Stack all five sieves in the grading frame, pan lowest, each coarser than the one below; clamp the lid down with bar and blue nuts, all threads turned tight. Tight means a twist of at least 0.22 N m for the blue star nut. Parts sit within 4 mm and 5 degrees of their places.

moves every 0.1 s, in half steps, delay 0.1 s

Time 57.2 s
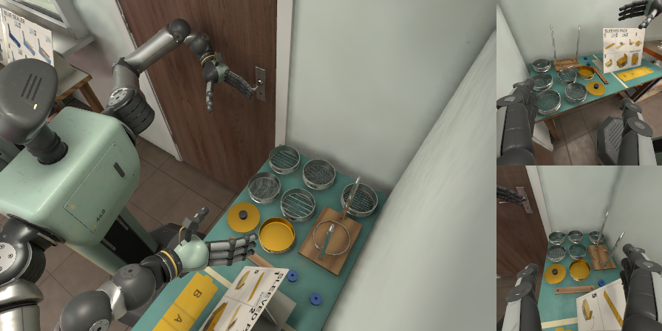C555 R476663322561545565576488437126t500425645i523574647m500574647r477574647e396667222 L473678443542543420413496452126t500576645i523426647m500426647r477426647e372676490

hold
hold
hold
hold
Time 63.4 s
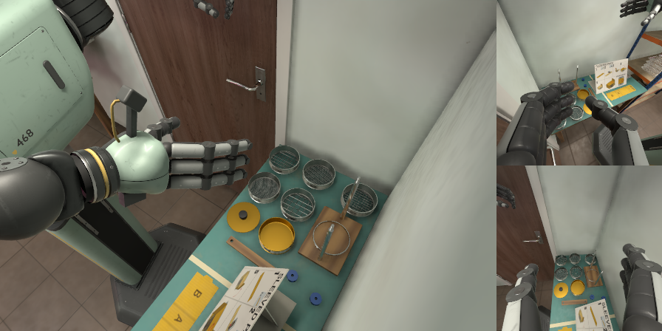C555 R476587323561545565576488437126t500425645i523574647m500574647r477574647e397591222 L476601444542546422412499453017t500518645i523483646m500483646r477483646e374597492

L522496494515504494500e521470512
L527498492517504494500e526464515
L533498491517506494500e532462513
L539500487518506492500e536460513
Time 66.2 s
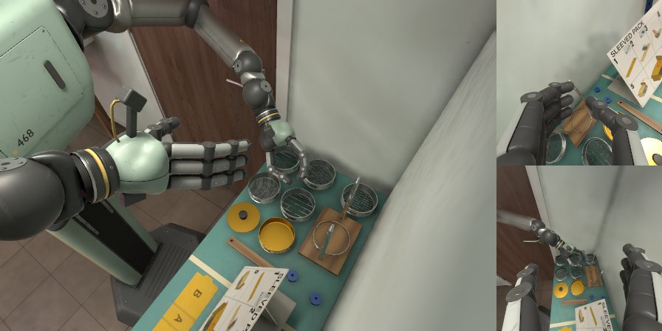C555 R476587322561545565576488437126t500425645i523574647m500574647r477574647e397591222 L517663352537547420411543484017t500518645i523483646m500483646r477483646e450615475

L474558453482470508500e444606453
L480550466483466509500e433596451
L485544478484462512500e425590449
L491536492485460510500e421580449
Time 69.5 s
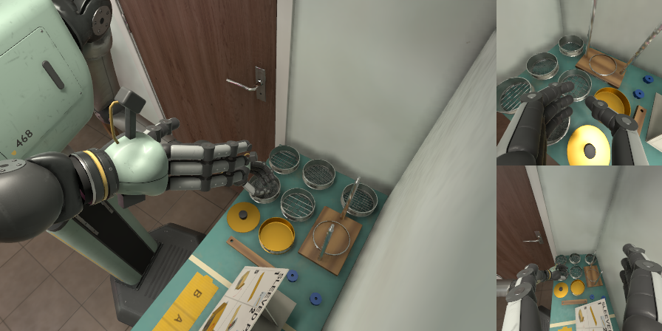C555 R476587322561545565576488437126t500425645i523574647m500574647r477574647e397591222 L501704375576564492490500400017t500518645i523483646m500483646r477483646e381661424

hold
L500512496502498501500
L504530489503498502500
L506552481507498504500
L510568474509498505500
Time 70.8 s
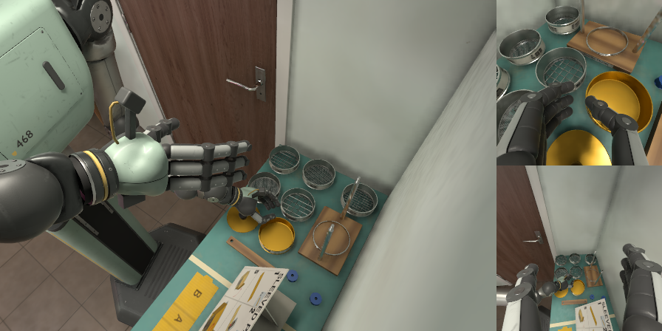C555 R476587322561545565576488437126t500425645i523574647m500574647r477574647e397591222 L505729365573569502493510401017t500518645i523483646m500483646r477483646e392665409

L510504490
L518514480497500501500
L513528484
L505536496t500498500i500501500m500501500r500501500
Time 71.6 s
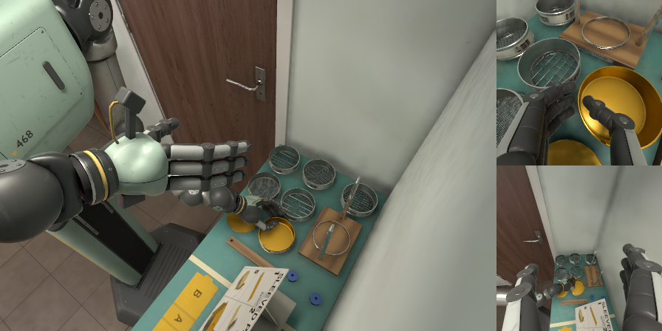C555 R476587322561545565576488437126t500425645i523574647m500574647r477574647e397591222 L507738362573569502493509401010t500514645i523487646m500487646r477487647e397665404

Lt500494500i500504500m500504500r500505500
Lt500494500i500504500m500504500r500505500
Lt500499500i500505500m500505500r500505500
L498494503i500505500m500500499r500504500
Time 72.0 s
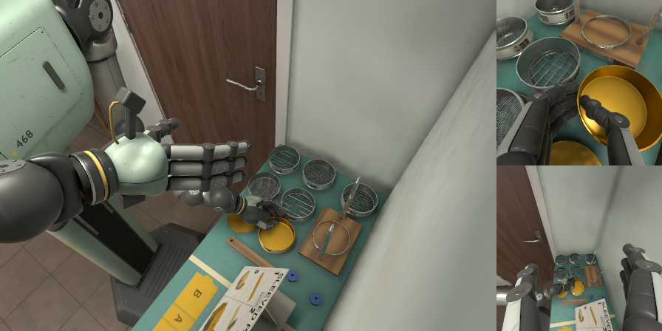C555 R476587322561545565576488437126t500425645i523574647m500574647r477574647e397591222 L508739362573569501493509401001t500509646i523491646m500490647r477493647e397665404

L499484502t500498499i500502500m500501500r500501500
L499460502t500489495i500502498m500504498r500503498
L503436504t500480490i500506496m500509496r500507496e493500512
L521434521t500476486i500509495m500512495r500512494e505502524
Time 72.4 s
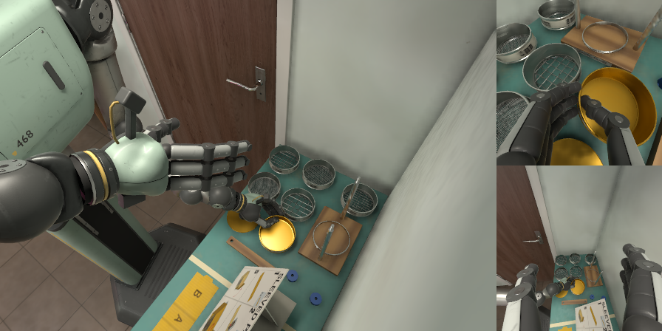C555 R476587322561545565576488437126t500425645i523574647m500574647r477574647e397591222 L507733362572569501493509401000t500509645i523494646m500491646r477492647e395665405

L544446541498502499500t500477487i500507497r500513494
L564470558498506499500
L572490568500506500500t500480489m500513494r500513494
L561500559500506500500
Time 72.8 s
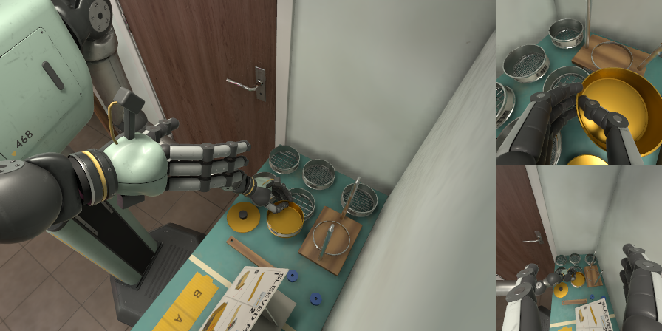C555 R476587322561545565576488437126t500425645i523574647m500574647r477574647e397591222 L518724371573569500491509401000t500506644i523496645m500490647r477493646e398665411

L543500542
L519498520
L504496505
L497498501
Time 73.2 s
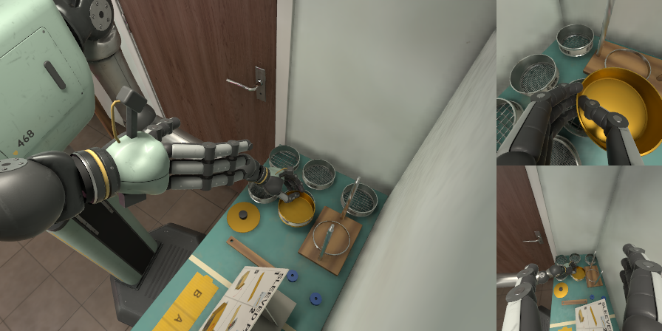C555 R476587322561545565576488437126t500425645i523574647m500574647r477574647e397591222 L526724378572569498488510401000t500506644i523496645m500490647r477493646e404665416

hold
L501498498
L517500486498500499500
L536500472498498499500e544498474
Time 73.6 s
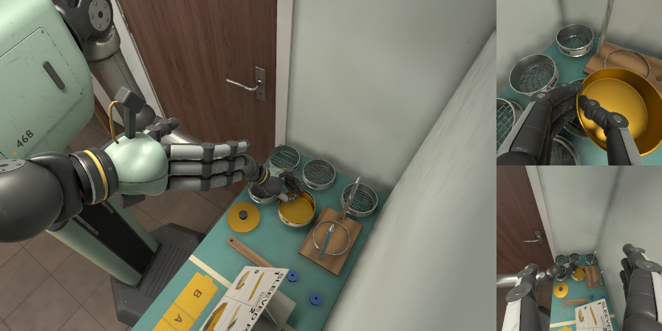C555 R476587322561545565576488437126t500425645i523574647m500574647r477574647e397591222 L527724378573569498488510401000t500506644i523496645m500490647r477493646e404665415

L558500457498496499500e569494458
L575502443497496498500
L584502437497494498500
L577504440
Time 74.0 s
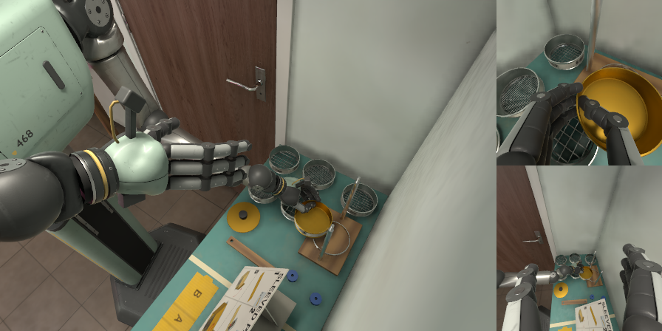C555 R476587322561545565576488437126t500425645i523574647m500574647r477574647e397591222 L541725368574568499491508401000t500506644i523496645m500490647r477493646e417664407

L561506452498496499500
L540514470
L518522485497498501500t500481489i500505498m500514493
L504528497
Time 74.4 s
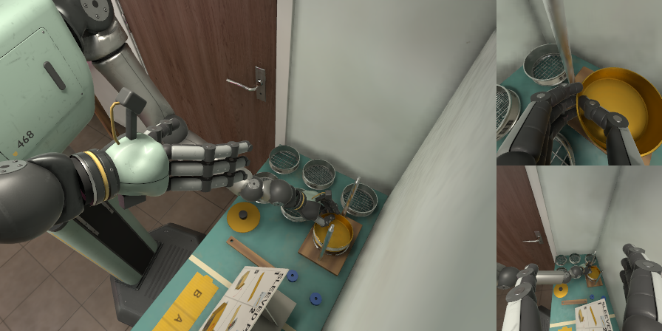C555 R476587322561545565576488437126t500425645i523574647m500574647r477574647e397591222 L553728358574567501494508400000t500506644i523496645m500490647r477493646e433658394

L497526501
L497518501
L498510503503500499500
L500500504504500500500
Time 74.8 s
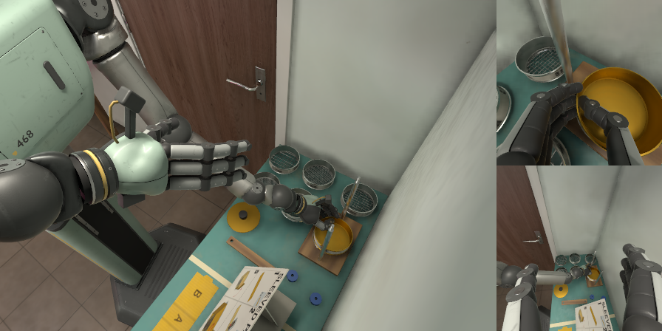C555 R476587322561545565576488437126t500425645i523574647m500574647r477574647e397591222 L553734358574568501495507400000t500506644i523496645m500491646r477494646e437656391

L498498503504500500500
L496500503504500500500t500485493i500504499m500511496r500510496
L497500501t500495498i500501500m500504499r500503499
L498498499t500501500i500500499m500499500r500499500
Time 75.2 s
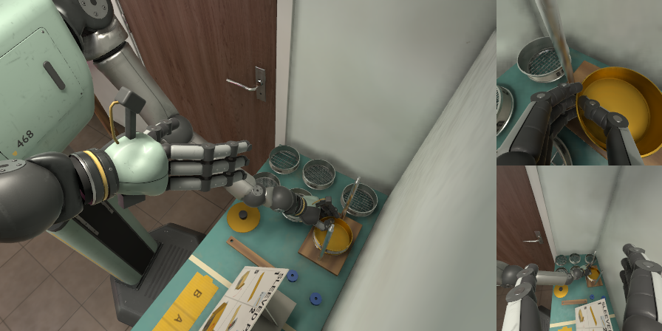C555 R476587322561545565576488437126t500425645i523574647m500574647r477574647e397591222 L553734358574567504495511401000t500506645i523496645m500490647r477494646e438655390

Li500499500
Lt500501500r500499500
Li500499500m500500499
Lt500503499i500496500m500498499r500498499
Lt500508499i500491500m500494499r500493499
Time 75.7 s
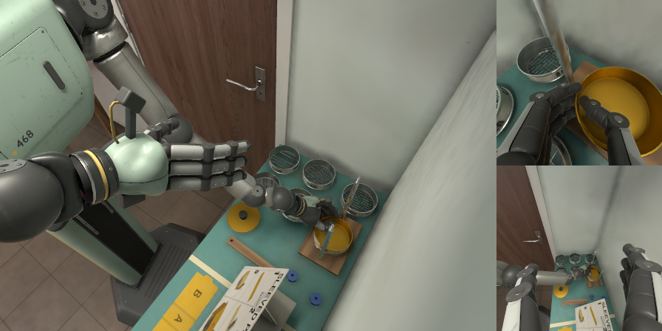C555 R476587322561545565576488437126t500425645i523574647m500574647r477574647e397591222 L553734358574567504495511401003t500508645i523494645m500488647r477491647e438655390

Lt500510500i500487501m500491499r500491499
Li500489502m500494500r500493500
Li500495502m500498501r500497501
Li500500501m500502501
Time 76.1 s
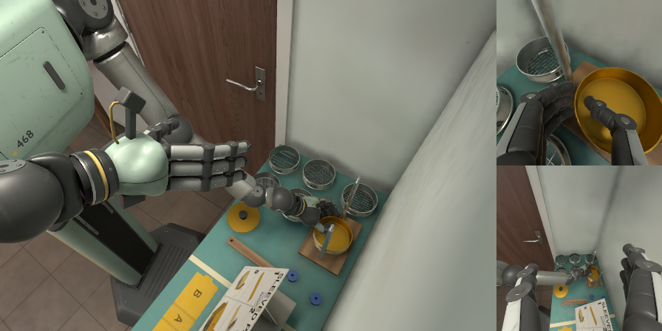C555 R476587322561545565576488437126t500425645i523574647m500574647r477574647e397591222 L553734358574568503495511401019t500517645i523483646m500480646r477483646e438655390

Lm500503500
Lm500503500
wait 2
L499474502
L493452508e478514522
L464452528e450530545
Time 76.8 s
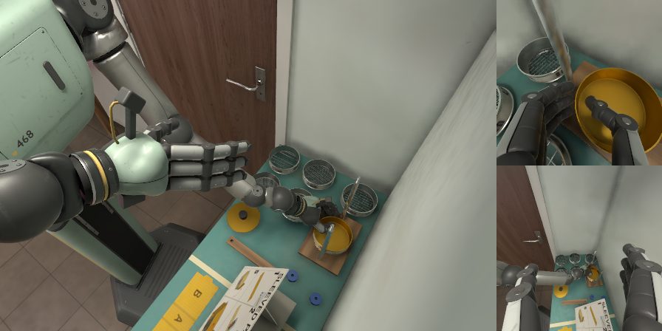C555 R476587322561545565576488437126t500425645i523574647m500574647r477574647e397591222 L554732358574568503495511401017t500518645i523484646m500484647r477483647e437656390

L431468549
L415482562502502501500
L413490566
L413498573e413518566
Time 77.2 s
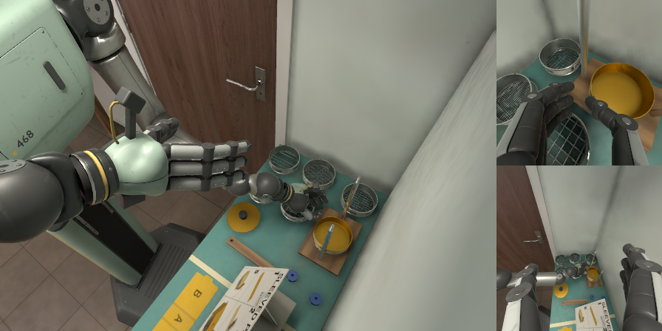C555 R476587322561545565577488437126t500425645i523574647m500574647r477574647e397591222 L541725366573568503494511401017t500518645i523484646m500484647r477483647e421663402

L420502574499500502500e419508567
L421504580e422502566
L425504582e423494564
L425506582e426488562
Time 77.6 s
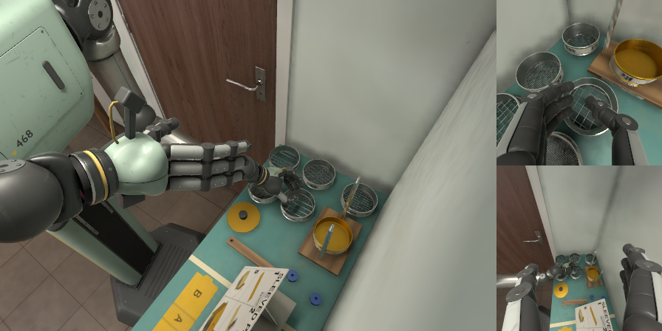C555 R476587322561545565576488437126t500425645i523574647m500574647r477574647e397591222 L523725382572569503493511401017t500518645i523484646m500484647r477483647e402665417

L428506584500500500500e429482561
L428508584e432478560
L433508579499500502500
L447506562
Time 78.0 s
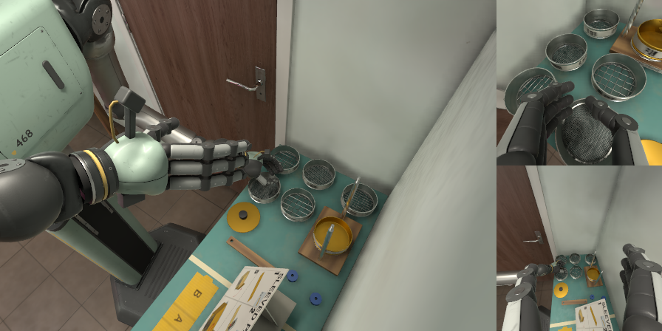C555 R476587322561545565576488437126t500425645i523574647m500574647r477574647e397591222 L507726400572569503493511401017t500518645i523484646m500484647r477483647e386661431

L461504545
L480500523
hold
hold
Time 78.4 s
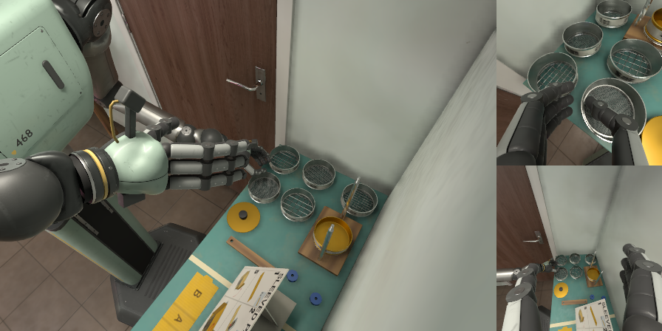C555 R476587322561545565576488437126t500425645i523574647m500574647r477574647e397591222 L499727410572570502493510401017t500518645i523484646m500484647r477483647e377657438

hold
L497518498
L497538498
L497542498498500499500
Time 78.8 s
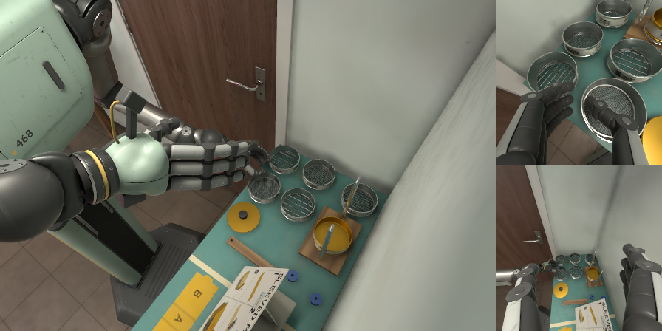C555 R476587322561545565576488437126t500425645i523574647m500574647r477574647e397591222 L499729409572570502493511401017t500518645i523484646m500484647r477483647e378657437

L497538498t500499500i500501500m500502500r500502500
L496532500t500495500i500505500m500505500r500505500
L497522501m500505500r500505500e512504500
L498512499t500495500i500505500m500505500r500506500
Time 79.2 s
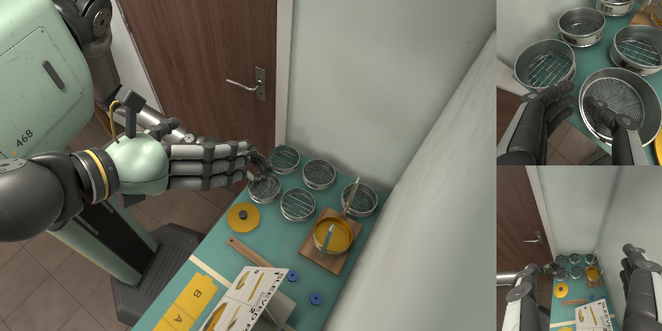C555 R476587322561545565576488437126t500425645i523574647m500574647r477574647e397591222 L499737409572570502493510401014t500517645i523485646m500485647r477485647e380659435

Lt500495500i500505500m500505500r500506500
Lt500495500i500505500m500505500r500506500
Lt500495500i500505500m500506500r500506500
Lt500495500i500505500m500501500
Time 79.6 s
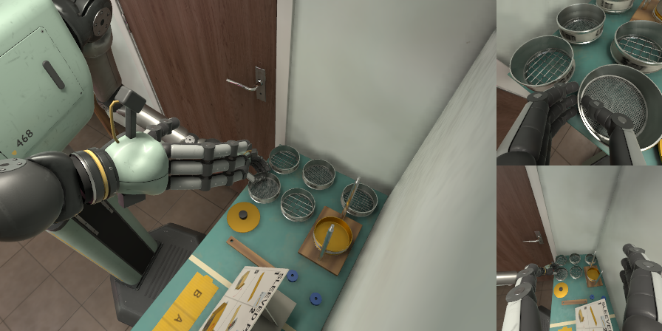C555 R476587322561545565576488437126t500425645i523574647m500574647r477574647e397591222 L499739409572570502493510401003t500511645i523491647m500491647r477492647e381659435

L499494502t500496498i500502499m500503498r500502499
L499486502t500489494i500505497m500508496r500505497
L499464502t500482489i500509495m500512494r500509495
L501444498t500486493i500506497m500509496r500507497
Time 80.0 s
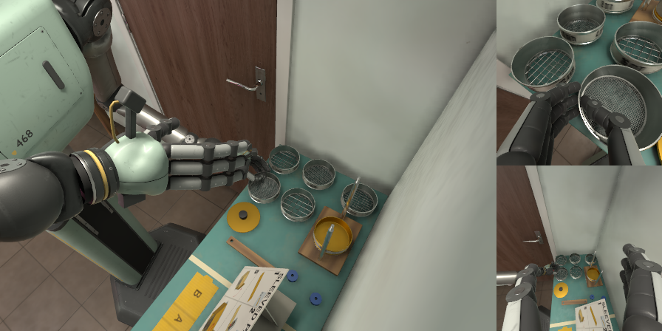C555 R476587322561545565576488437126t500425645i523574647m500574647r477574647e397591222 L498738409572570502493510401000t500509645i523493646m500492647r477495647e380659435

L512432486t500485492i500506498m500510496r500509496
L526434471t500483491m500511495r500510495
L545454447498502499500t500481490i500507497m500512495r500512495e539516479
L559480432500504500500t500480489i500508497m500513495e561524465
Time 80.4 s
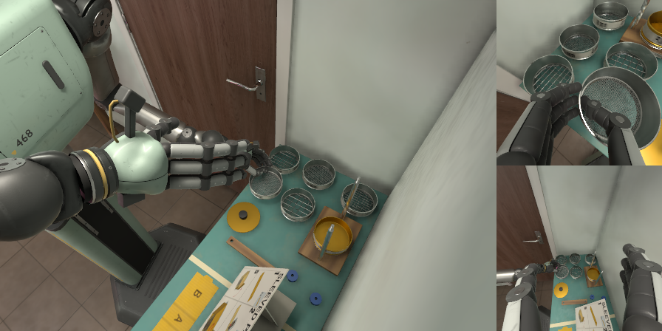C555 R476587322561545565576488437126t500425645i523574647m500574647r477574647e397591222 L501725406572570502493510401000t500508644i523495646m500492646r477495646e379659435

L566492427500504500500e569526454
L564492426498504499500e569522449
L561490428e568516449
L556490433500504500500e566510452
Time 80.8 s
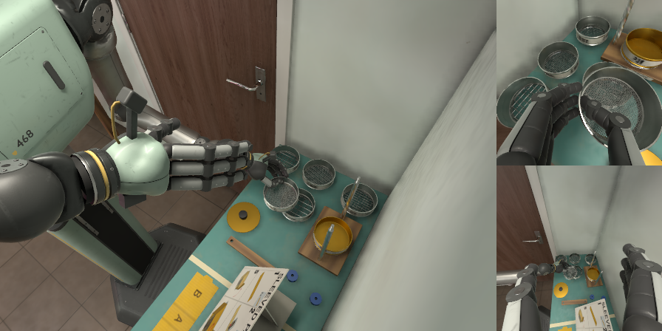C555 R477587322561545565576488437126t500425645i523574647m500574647r477574647e397591222 L515722390572569500490510401000t500508644i523495646m500493647r477495646e393664426

L543492448
L528494466
L513496484
L503496495
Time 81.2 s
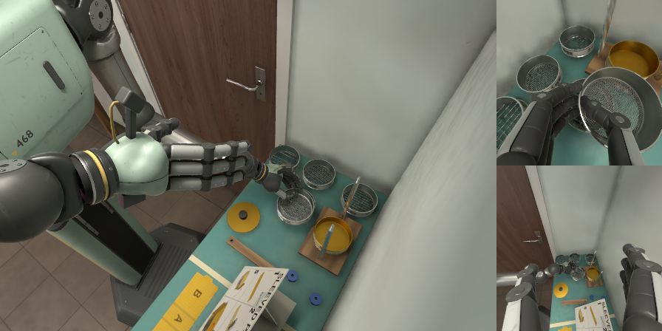C555 R476587322561545565576488437126t500425645i523574647m500574647r477574647e397591222 L525721379572570499489510401000t500508644i523495646m500493647r477495647e404665418

hold
L499498502498502499500
L499498502
hold
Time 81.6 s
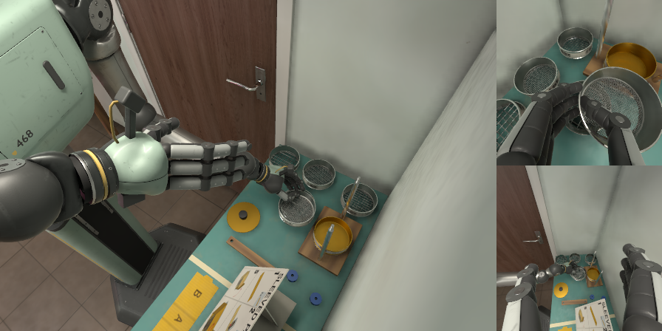C555 R476587322561545565576488437126t500425645i523574647m500574647r477574647e397591222 L526721378572569498488510401000t500508644i523495646m500493647r477495647e404665417

L500498500
L514498492497498501500
L531498478495498502500
L550498464495498502500
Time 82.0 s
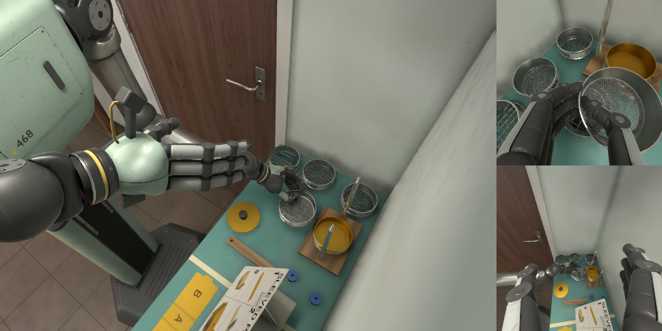C555 R476587322561545565576488437126t500425645i523574647m500574647r477574647e397591222 L527721377572569498488509401000t500508644i523496646m500493647r477495647e406665416

L567498455495496502500
L574498450493496501500e579486448
L574498450492496502500e581480449
L565498454492496502500e573478451
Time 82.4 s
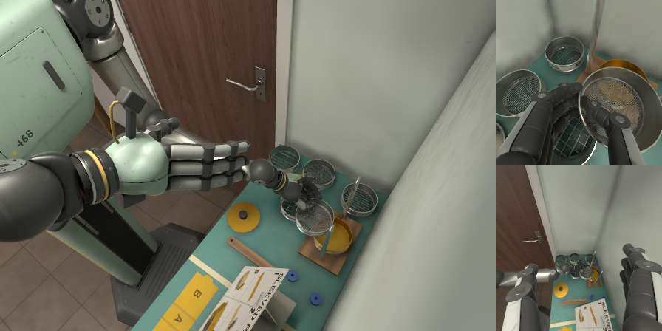C555 R476587322561545565576488437126t500425645i523574647m500574647r477574647e397591222 L541721368571570497491505401000t500508644i523496646m500493647r477495647e419664406

L553500463493498501500
L531510478
L512518491
L501520498
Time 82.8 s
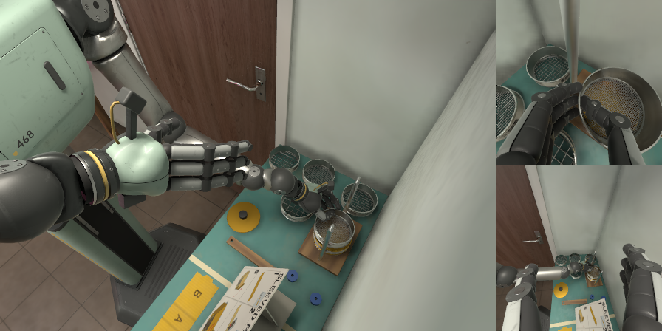C555 R476587322561545565576488437126t500425645i523574647m500574647r477574647e397591222 L553722360571571495492501400000t500508644i523496646m500493647r477495647e432659398

L499514502
L497506505500500500500
L497500505504500500500i500506497m500513494r500511494
hold
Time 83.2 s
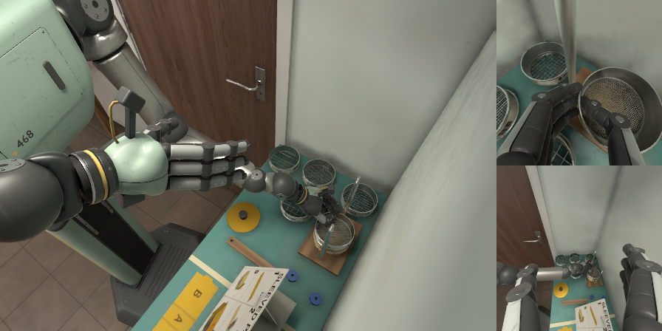C555 R476587322561545565576488437126t500425645i523574647m500574647r477574647e397591222 L553726360571571495492501400000t500508644i523496646m500493647r477495647e433659397

L499498502504500500500t500485492i500505498m500510496r500508496
L500500500t500495498i500502499m500503499r500503499
L498500499t500501500i500499500m500499500r500499500
L497500498500500500500r500499500
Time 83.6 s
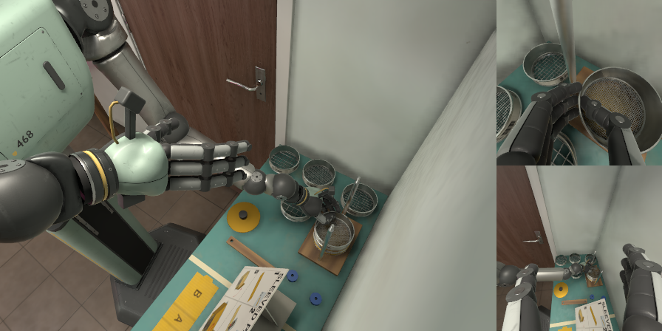C555 R476587322561545565576488437126t500425645i523574647m500574647r477574647e397591222 L553726360571571498492505400000t500509644i523495646m500493647r477495646e434658396

Lt500501500i500499500m500499500r500499500
Li500499500m500499500r500499500
Lt500503500i500497500m500497500r500497500
L499498502t500508500i500491500m500493499r500490500
Lt500508500i500489500
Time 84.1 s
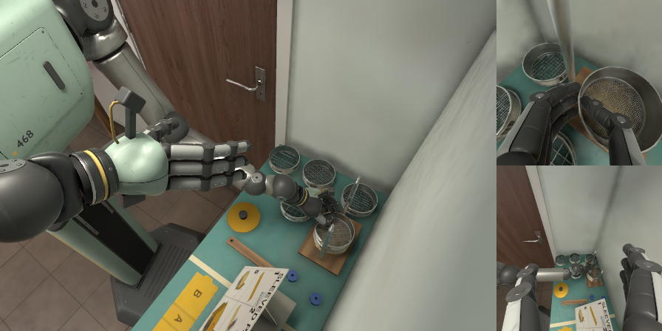C555 R476587322561545565576488437126t500425645i523574647m500574647r477574647e397591222 L553726359571571498492505400004t500511645i523493646m500490647r477492647e434658396

Lt500505500i500492501r500493500
Li500497500
hold
hold
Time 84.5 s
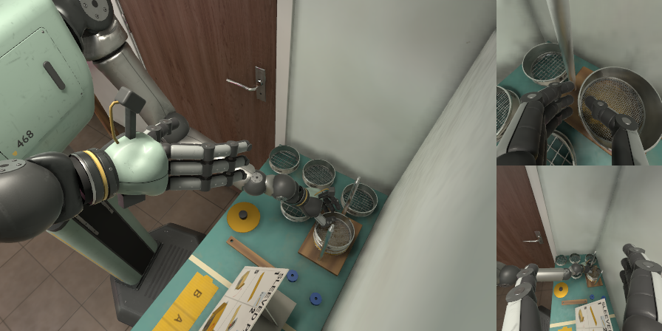C555 R476587322561545565576488437126t500425645i523574647m500574647r477574647e397591222 L553726359571571498492505400016t500518645i523484646m500484646r477483647e434658396

hold
L496474503
L492450507
L462452527501498498500
L432470551e432526551
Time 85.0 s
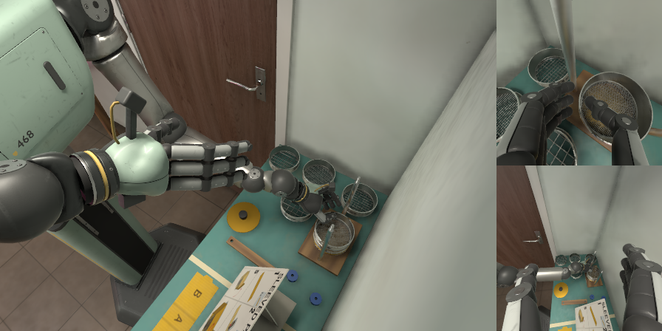C555 R476587322561545565576488437126t500425645i523574647m500574647r477574647e397591222 L552719360571570498492505400016t500518645i523484646m500484646r477483647e432659397

L416484568504498497500e421526563
L420494577504498497500e422518562
L444506592502496497500e436510561
L476512604502496497500e459504557
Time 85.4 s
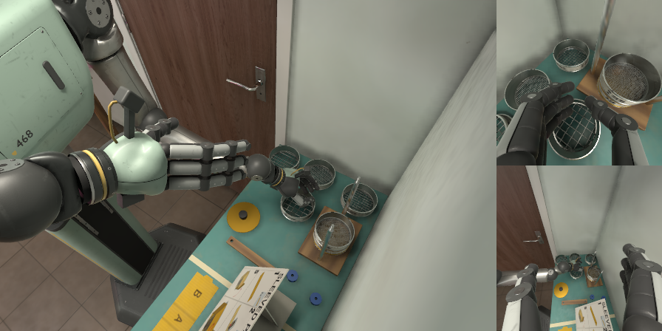C555 R476587322561545565576488437126t500425645i523574647m500574647r477574647e397591222 L535717375572570500494507400016t500518645i523484646m500484646r477483647e415664410

L508520605504498497500e487500548
L529524603504498497500e511496538
L542522601e525494533
L543522600501498498500e533492532
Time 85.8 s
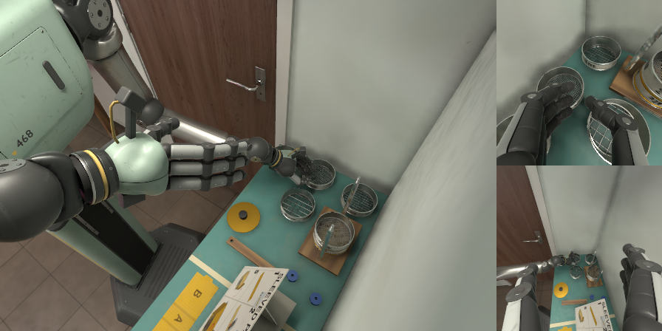C555 R476587322561545565576488437126t500425645i523574647m500574647r477574647e397591222 L538721397573568504496509400016t500518645i523484646m500484646r477483647e410665420

L543520600501496498500e538490530
L540520596502498497500e539490529
L531516575e534490521
L523510554501498498500e526492515
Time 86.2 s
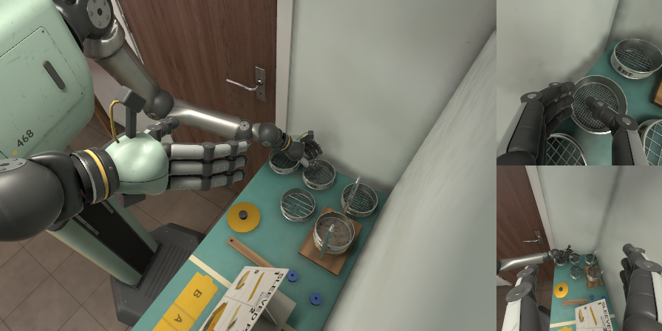C555 R476587322561545565576488437126t500425645i523574647m500574647r477574647e397591222 L548726418574567506498511401017t500518645i523484646m500484646r477483647e417663427

L509504525
L501500507500500500500
hold
hold
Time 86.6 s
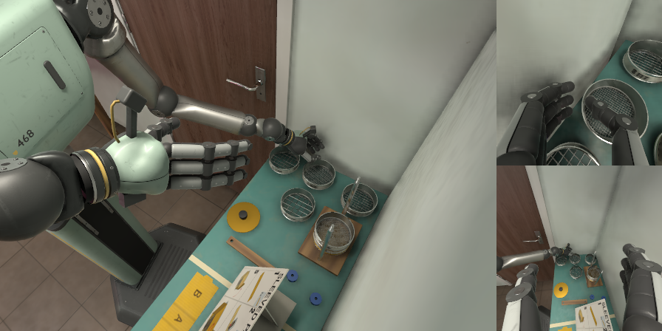C555 R476587322561545565576488437126t500425645i523574647m500574647r477574647e397591222 L550728423574567506499511401017t500518645i523484646m500484646r477483647e421662429

hold
hold
L499516497498504499500
L500534496497508498500
L499540497499508497500
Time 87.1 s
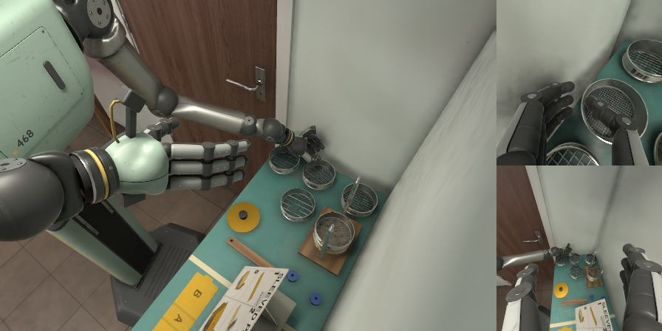C555 R476587322561545565576488437126t500425645i523574647m500574647r477574647e397591222 L550729422575566505497510401017t500518645i523484646m500484646r477483647e421662429

L499536497499506497500t500499500m500501500r500502500
L498528499t500495500i500504500m500504500r500505500
L497522501r500505500
L496512500t500495500m500504500r500505500
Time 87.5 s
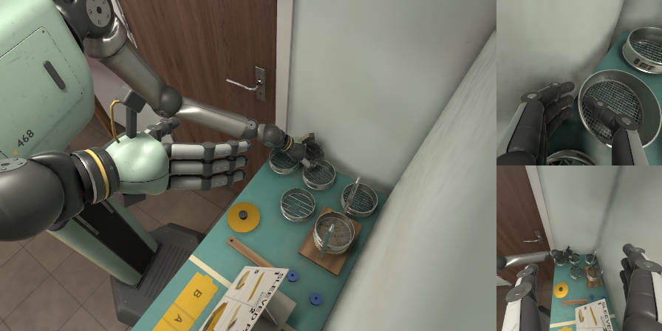C555 R476587322561545565576488437126t500425645i523574647m500574647r477574647e397591222 L551737422576565501493509401015t500517645i523484646m500485646r477485647e424661428

Lt500495500i500504500m500505500r500505500
Lt500495500i500504500r500505500
Lt500495500m500505500r500505500
Lt500495500i500504501m500505500r500505500
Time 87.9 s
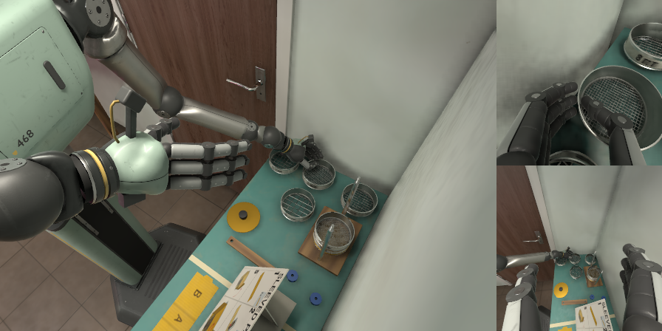C555 R476587322561545565576488437126t500425645i523574647m500574647r477574647e397591222 L550739422576565501493509401004t500511645i523489646m500490646r477491647e425661428

L500494500t500501500i500504501m500500499
L500486500t500501500i500504501m500500499
L499464502t500494498i500502499m500504499r500503499
L498442499t500485494i500505497m500508498r500507497
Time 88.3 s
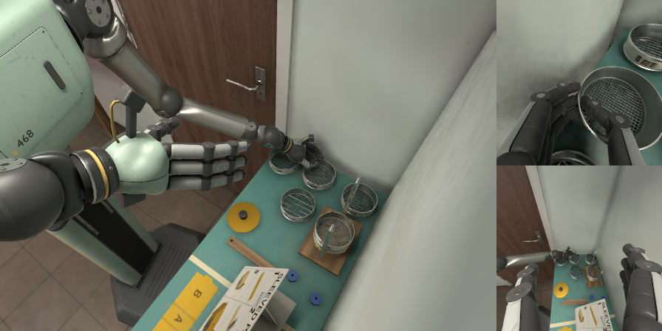C555 R476587322561545565576488437126t500425645i523574647m500574647r477574647e397591222 L550738422576565501493509401003t500511646i523493647m500491646r477494647e424661428

L490428485t500478489i500508495m500512496r500510495e472502514
L480426466t500479488i500509495m500513494r500511494
L467448445500502500500m500514494r500508496
L457468425500504500500i500503499
